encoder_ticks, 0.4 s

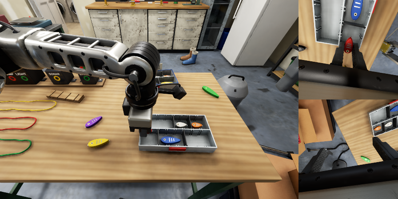R joints 131 67 -96 118 -60 110 -121, 321 -279 1088, 0 0 -100, 8 100 0, 110. L joints 96 26 -92 122 -85 88 8, 315 45 910, 0 1 -100, -100 -4 0, 20. Torso joints 349. Base. Head 6 45. Camera 121 9 1225, 71 8 -70, 11 -99 0
3534,2810,958,3385,1360,3298,676,110,3140,2339,996,3435,1077,3044,2141,20,349,0,0,2048,2118,2555

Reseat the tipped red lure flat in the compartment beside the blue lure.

3544,2811,947,3386,1362,3294,674,110,3125,2314,986,3433,1055,3030,2193,14,349,0,0,2048,2117,2555
